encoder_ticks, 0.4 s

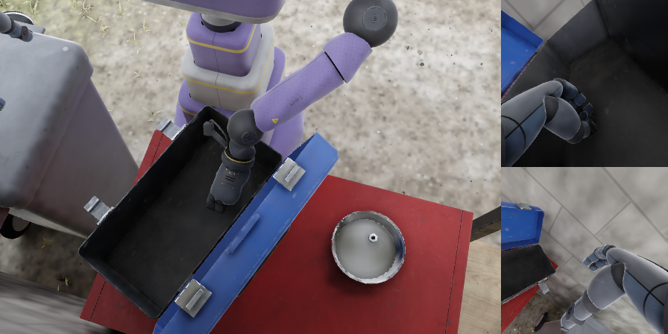R joints 89 8 -54 77 45 -103 50, 570 -53 474, 0 0 -100, 100 0 0, 83, tips 17 -11 104, 26 92 107, 7 92 107. L joints 52 31 -83 74 29 -42 62, 550 189 25, 0 -6 -100, -100 7 0, 12, tips 17 -23 105, 26 -51 106, 7 -51 106. Torso joints 538. Camera 778 362 954, -31 -14 -94, -29 96 -4
3057,2144,1430,2928,2555,873,2622,83,17,-11,104,26,92,107,7,92,107,2644,2405,1108,2885,2374,1568,2752,12,17,-23,105,26,-51,106,7,-51,106,538

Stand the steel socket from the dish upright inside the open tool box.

3057,2145,1430,2929,2556,872,2623,83,17,-11,104,26,92,107,7,92,107,2642,2406,1108,2885,2373,1568,2753,38,16,-13,105,26,-66,106,7,-66,106,538
